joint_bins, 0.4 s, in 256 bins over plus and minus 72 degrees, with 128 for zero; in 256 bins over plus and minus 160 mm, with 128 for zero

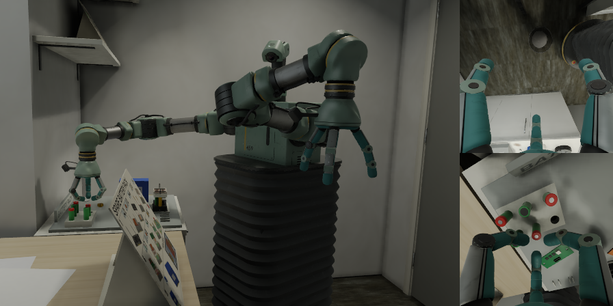R joints 79 52 -83 73 -129 105 -25, 561 -415 94, 0 0 -100, -98 -22 0, 26, tips 0 -21 133, 18 11 132, -18 11 132. L joints 99 1 65 106 17 143 101, 330 501 334, 0 0 -100, 0 -100 0, 142, tips 0 82 147, 71 -41 147, -71 -41 147. Torso joints 321. Base. Camera 971 996 470, -59 -79 -13, -80 60 3

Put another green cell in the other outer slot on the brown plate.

124 127 129 126 128 124 129 47 128 128 128 128 128 128 128 128 128 128 128 128 128 128 128 128 255 128 128 128 128 128 128 128 128 128 128 128 128 128
